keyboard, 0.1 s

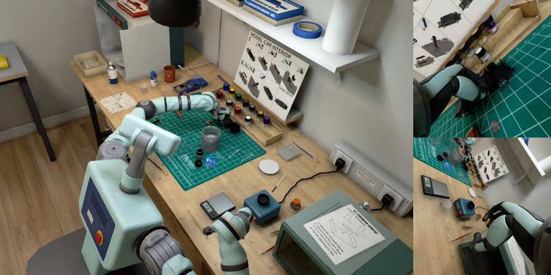R 153 903 611, 26 96 10, 38 -20 90, 19, tips 14 17 91, 14 62 92, 5 37 62. L 127 1078 1346, 6 100 1, -81 5 -59, 0, tips 11 -35 104, 19 -43 105, 2 -44 104. Base. Camera 1889, 2 66 75, 100 -3 0

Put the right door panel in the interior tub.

R> x1 L> r5 w1
